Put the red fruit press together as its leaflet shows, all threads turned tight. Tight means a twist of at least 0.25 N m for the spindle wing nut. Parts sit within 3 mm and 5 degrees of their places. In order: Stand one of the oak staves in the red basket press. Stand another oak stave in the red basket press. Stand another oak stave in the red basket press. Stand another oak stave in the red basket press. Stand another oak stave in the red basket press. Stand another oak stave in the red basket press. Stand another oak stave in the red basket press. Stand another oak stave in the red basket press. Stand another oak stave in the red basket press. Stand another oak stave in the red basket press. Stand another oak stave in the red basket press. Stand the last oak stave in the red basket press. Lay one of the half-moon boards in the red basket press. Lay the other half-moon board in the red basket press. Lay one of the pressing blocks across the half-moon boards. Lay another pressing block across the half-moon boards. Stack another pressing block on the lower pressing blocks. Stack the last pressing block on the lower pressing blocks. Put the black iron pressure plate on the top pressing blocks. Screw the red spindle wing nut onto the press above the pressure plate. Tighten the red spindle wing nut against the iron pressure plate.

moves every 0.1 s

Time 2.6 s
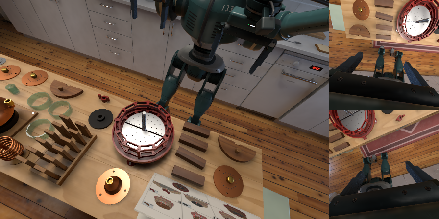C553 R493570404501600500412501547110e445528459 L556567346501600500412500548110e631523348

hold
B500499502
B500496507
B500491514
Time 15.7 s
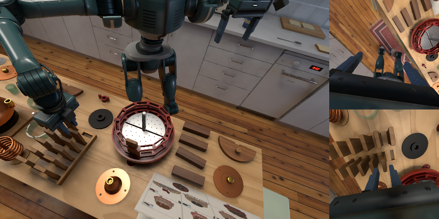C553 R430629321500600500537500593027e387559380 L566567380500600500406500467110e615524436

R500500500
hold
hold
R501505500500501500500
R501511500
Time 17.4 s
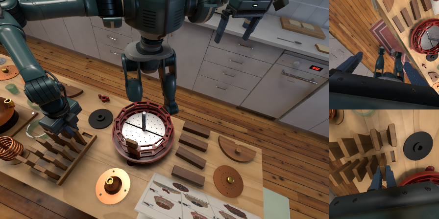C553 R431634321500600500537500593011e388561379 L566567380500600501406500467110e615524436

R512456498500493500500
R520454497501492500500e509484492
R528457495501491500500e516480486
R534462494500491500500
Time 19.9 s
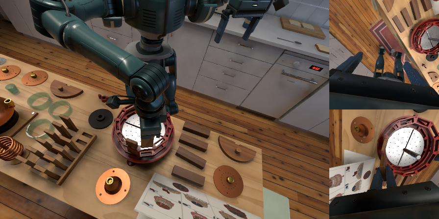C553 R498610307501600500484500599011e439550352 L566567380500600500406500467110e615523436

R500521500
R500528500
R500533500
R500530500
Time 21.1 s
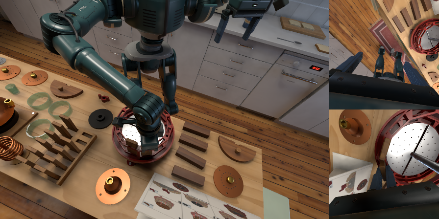C553 R498630307500600500483500599011e440560351 L566567380500600500406500467110e615523436

hold
hold
R500499500
R500493500
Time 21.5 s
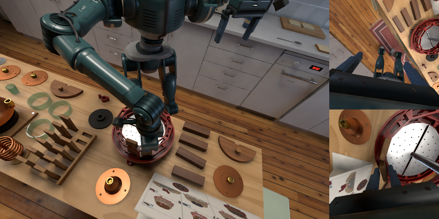C553 R498631307500600500483500599024e440560351 L566567380500600500406500467110e615523436

R499485500
R497476500500502500500e497484502
R492472500500504500503
R477476501500507500500
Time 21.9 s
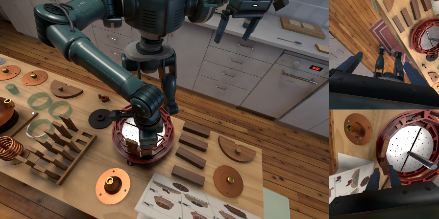C553 R496621307501600500486500599027e438554352 L566567380500600501406500467110e615523436

R461484502500509501500
R450493502500511501500
R447501503500511500500
R446506502500511500500
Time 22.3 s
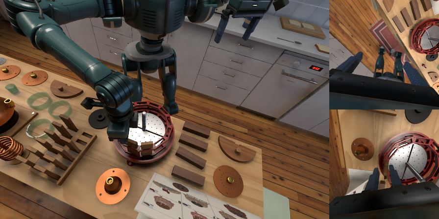C553 R480617308500600500500500600027e420552357 L566567380500600500406500467110e615523436

R446508502500511500500
R446509502500511501500
R447511503501511501500
R448512503501511500500e470506519
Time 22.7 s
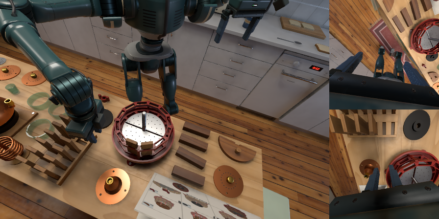C553 R456621310500600499516501599027e404555365 L566567380500600500406500467110e615523436

R448513503500511500500e471505521
R451513502500511501500
R456512502500510501500
R468509502500507500500
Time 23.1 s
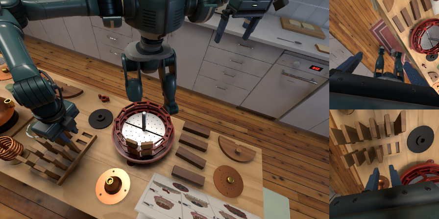C553 R432627312500600500534500594027e393558373 L566567380500600501406500467110e615523436

R481506502500504500500
R491503500
hold
R500500500
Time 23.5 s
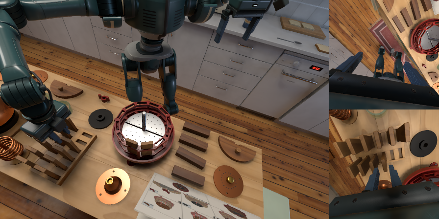C553 R427629312500600500538500593027e391559376 L566567380500600500406500467110e615523436

hold
hold
R500505500
R501511500
R501518500
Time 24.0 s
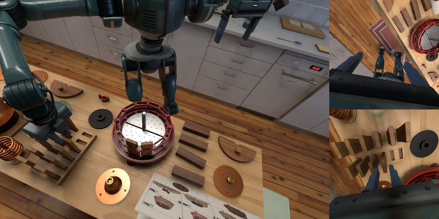C553 R427631312500600500537500593027e391560375 L566567380500600500406500467110e615523436

R500522500
R500519500
R500513500500500499473
R500507500
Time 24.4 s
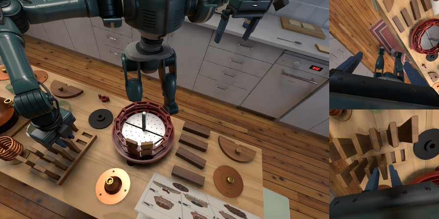C553 R427639312500600500538500593024e392562374 L566567380500600500406500467110e615523436

hold
hold
hold
hold
hold
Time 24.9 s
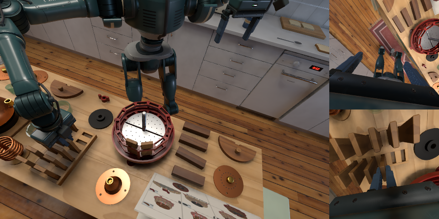C553 R427640312501600500538500593011e392562374 L566567380500600500406500467110e615523436

R500494500
R501486500
R504473500500496500500
R508463501500492501500
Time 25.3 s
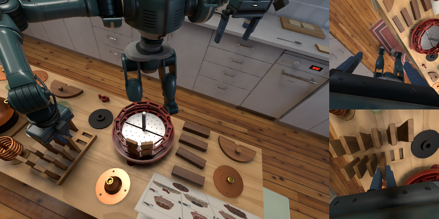C553 R428631312501600500534500594011e391561375 L566567380500600501406500467110e615523436

R517459501500489501500e504485498
R528459500500486500500
R536462500501485500500
R540467501501485500500
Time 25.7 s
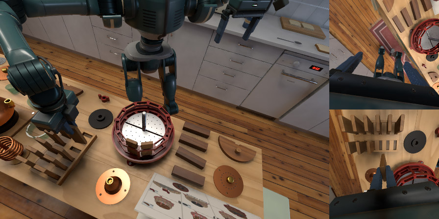C553 R441614313500600500513500599011e395554372 L566567380500600501406500467110e615524436

R543471501500484500500
R545473501500484500500
R546475501500485500500
R547477501500485500500e530485485
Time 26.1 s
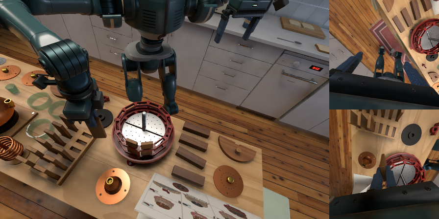C553 R461603312500600500489500599011e406549365 L566567380500600500406501467110e615523436

R548480501500484499500e532485486
R549482501500484499500e536487486
R550485502500485500500
R551487502500485500500
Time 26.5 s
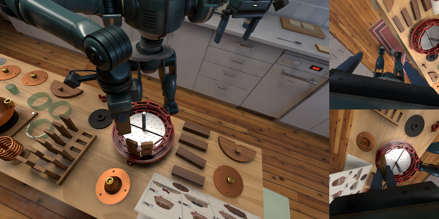C553 R479596313500600500469500595011e421543359 L566567380500600501406501467110e615523436

R551491501500484500500
R552496501500484499500
R549506502500485499500
R543515502500486500500
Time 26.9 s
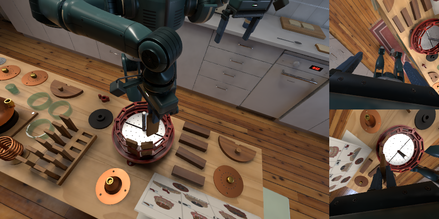C553 R504595313500600500445500584011e440543354 L566567380500600500406500467110e615523436

R528524501500489500500
R515530500499492499500
R505527499499495499500
R501518500
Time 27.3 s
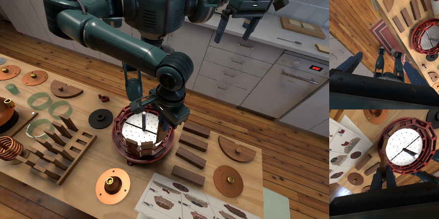C553 R510606312500600500436500577011e447549352 L566567380500600500406501467110e615523436

R499508500
R499503500
hold
hold
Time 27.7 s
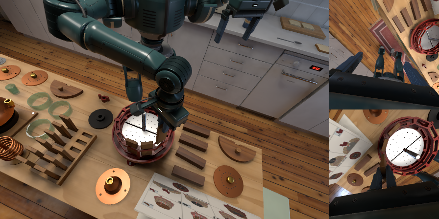C553 R510608312501600500436501577011e446550352 L566567380500600500406500467110e615523436

R500504500
R500509500501500501500e502502500
R500516500e502503500
R500521500
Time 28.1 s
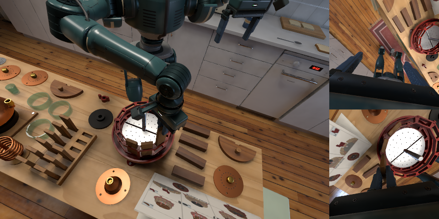C553 R510613312500600500436499577011e447550352 L566567380500600500406500467110e615523436

R500528500
R500532500
R500529500
R500524500
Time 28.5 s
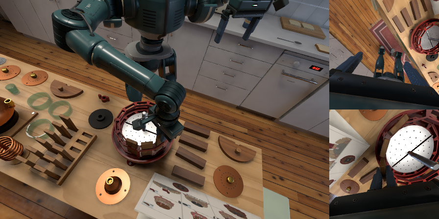C553 R510626312499600501437499577011e448556351 L566567380500600501406500467110e615523436

R500519500
R500515500
R500508500
hold
hold
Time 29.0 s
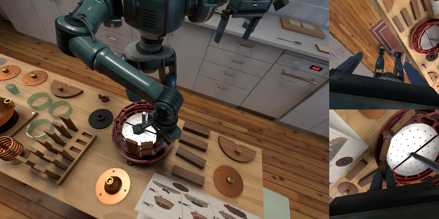C553 R510630312500600500437500577011e448560350 L566567380500600500406500467110e615523436

R500501500500500500513
hold
hold
hold
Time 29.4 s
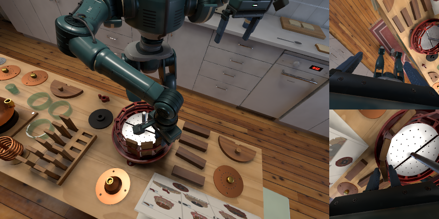C553 R510631312500600500437499577024e448560350 L566567380500600501406500467110e615523436

R500497500
R500491500
R499483500500501500500
R497475499500503500500
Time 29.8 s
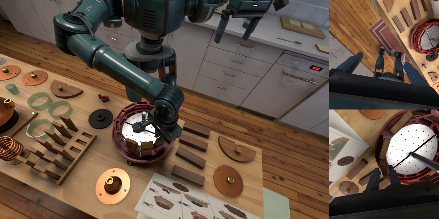C553 R510627312500600500437500578024e448558351 L566567380500600500406500467110e615523436

R488474498500507500503
R474478497500511500500
R461486495500514500500
R453493494500516500500
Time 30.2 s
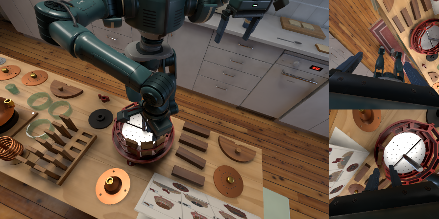C553 R502618312500600500447500585027e438553352 L566567380500600500406500467110e615523436

R451499494500517500500e461495508
R450502494500517500500
R450505494500517500500
R450506494500517500500
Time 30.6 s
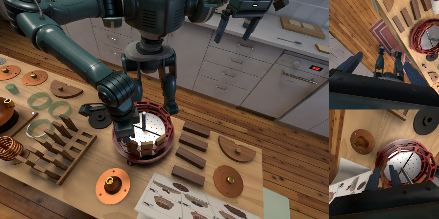C553 R480618310500600500470500595027e421552356 L566567380500600500406500467110e615523436

R450507494500517501500
R450508494500518501500
R450509494501518500500
R450510494500517500500e475504514
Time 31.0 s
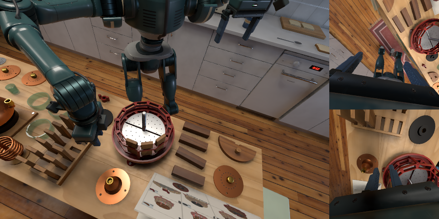C553 R456622307500600500500500600027e407555362 L566567380500600500406500467110e615523436

R450510494500517501500
R451510494500517501500
R453511494500516500500
R458510495500515500500
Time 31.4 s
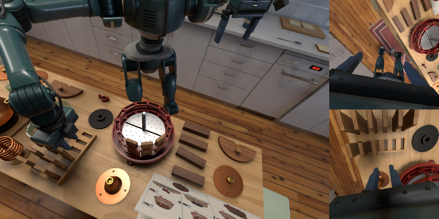C553 R434626305500600500525500597027e398558369 L566567380500600500406500467110e615523436

R466508497500512500500
R478505498500507501500
R488503498500504501500
hold
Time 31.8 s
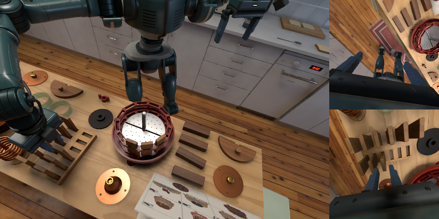C553 R424629304500600501537499593027e395559371 L566567380500600500406500467110e615523436

R499500500
hold
hold
R500505500
R500511499499500499500
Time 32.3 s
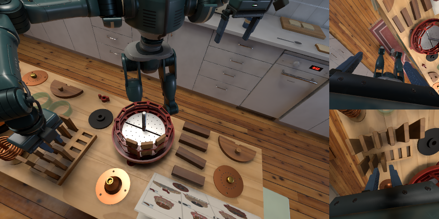C553 R424629304500600501538500593027e395560371 L566567380500600500406500467110e615523436

R500518499
R500522500
R500520500
R500513500500500500473
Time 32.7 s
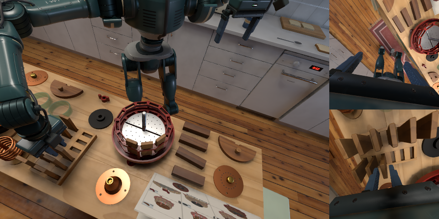C553 R423637304501600500538500593027e396562370 L566567380500600500406500467110e615523436

R500507500
hold
hold
R500500500
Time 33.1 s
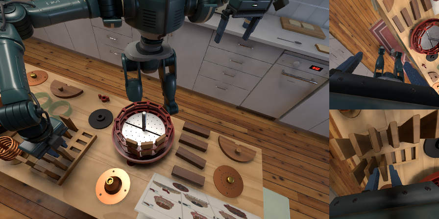C553 R423640304501600500538500593027e396563370 L566567380500600500406500467110e615523436

hold
hold
hold
hold
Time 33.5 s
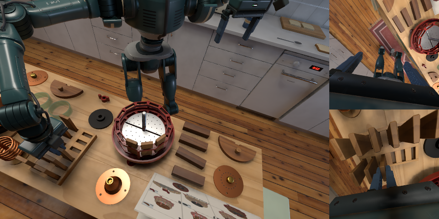C553 R423640304501600500538500593011e396563370 L566567380500600500406500467110e615523436

R500494500e500493501
R500485500e498491503
R503472500500505500500
R506462501500510500500
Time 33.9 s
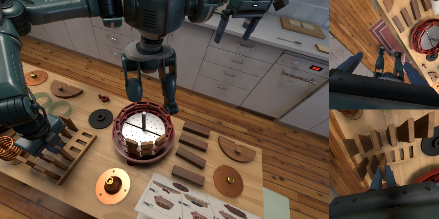C553 R424633304501600500541500591011e396560371 L566567380500600501406500467110e615523436

R515457503500515500500
R525457506500519500500
R534461507500520500500
R539466509500520500500
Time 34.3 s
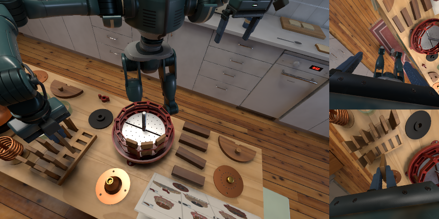C553 R432617306501600499560500580011e397554371 L566567380500600501406500467110e615523436

R542472510500520500500e515484491
R545475510500521500500e519482490
R547478510500521500500
R548481510500520500500
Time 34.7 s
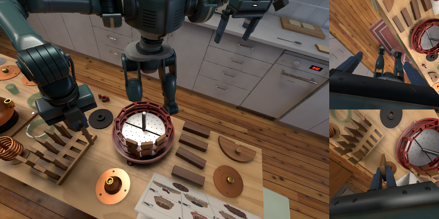C553 R453604310500600499584500555011e404547366 L566567380500600501406500467110e615523436

R550483511500520499500
R550486512500521499500
R549488511500521499500
R551490511500520499500e534486490
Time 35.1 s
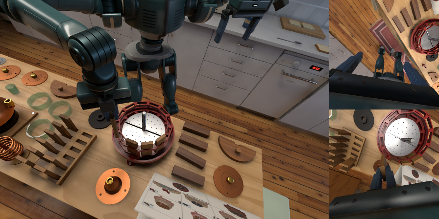C553 R475597314500600500596500526011e417542361 L566567380500600500406501467110e615523436

R551493511500520500500
R551494512500520500500
R551497512500520499500
R551501512500521499500
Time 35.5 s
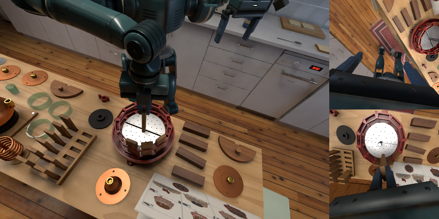C553 R497595319500600500600500496011e433538357 L566567380500600500406501467110e615523436

R550507512500520499500
R545513510500519500500
R530520507500515500500
R516526504500510499500
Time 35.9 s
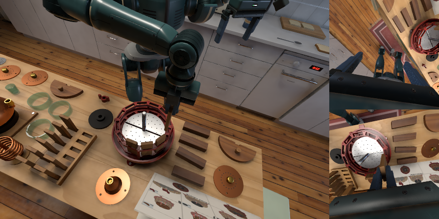C553 R516600323500600500595501469011e449539355 L566567380500600500406500467110e615523436

R506523501499505499500
R501517500e503503499
R500509500500500500500
hold
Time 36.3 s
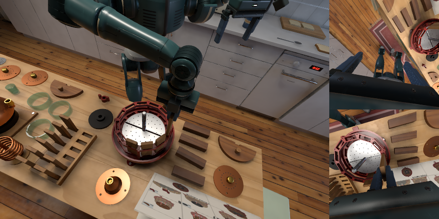C553 R517608323500600500594500465011e451541354 L566567380500600501406500467110e615523436

hold
hold
R499504500
R499510500501500500500
R499516500
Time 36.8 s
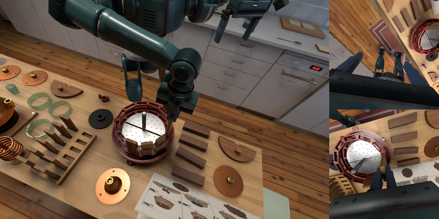C553 R517610323500600501594500465011e451543354 L566567380500600500406500467110e615523436

R499521499
R500527500
R500532501
R500529500
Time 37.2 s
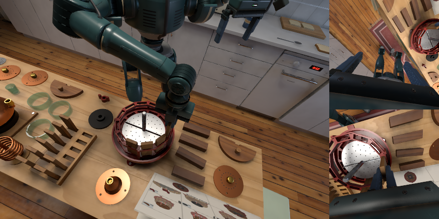C553 R517619323500600501594500465011e451548352 L566567380500600500406500467110e615523436

R500524500
R500519500
R500514500
R500508500
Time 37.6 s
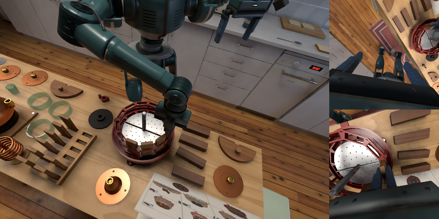C553 R517630323500600501594500465011e452553352 L566567380500600500406500467110e615523436

hold
hold
hold
R500502500500500500513
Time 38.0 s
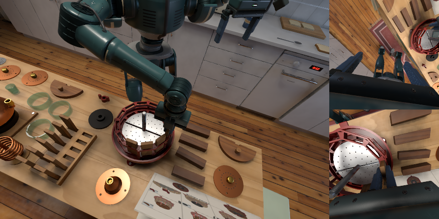C553 R517630323500600501594500465011e453553351 L566567380500600500406500467110e615523436

hold
hold
R500499500
R500495500
